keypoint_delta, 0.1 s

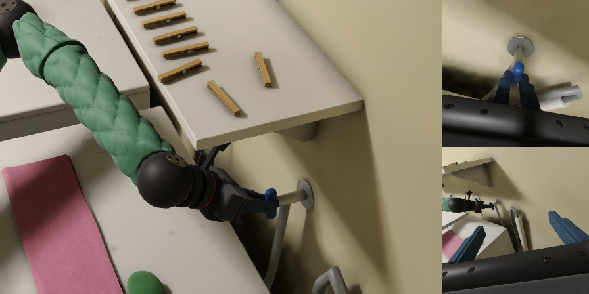R 107 756 316, 45 15 88, 89 -2 -45, 110. L 146 919 842, 83 49 26, 42 -25 -87, 16. Camera 1942, 5 68 73, 100 -7 0

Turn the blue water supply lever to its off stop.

R500501499501499500501499500 L498500503496500509509498478
